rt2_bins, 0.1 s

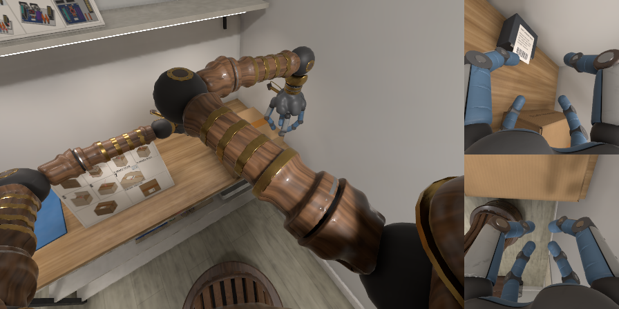R 646 -330 304, 0 0 -100, -34 -94 0, 42, tips 0 -30 179, 30 0 179, 0 31 179, -31 0 179. L 920 99 209, 84 -24 -49, 54 27 79, 110, tips 0 65 178, 65 0 179, 0 -65 178, -65 0 178. Base. Camera 113 -12 846, 61 -12 -78, -18 -98 0

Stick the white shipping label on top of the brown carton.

0 128 128 128 128 128 128 200 128 128 128 128 128 128 128 128 128 128 128 128 138 126 119 146 118 131 111 128 128 128 128 128 128 128 128 128 128 128 128 128 128 128
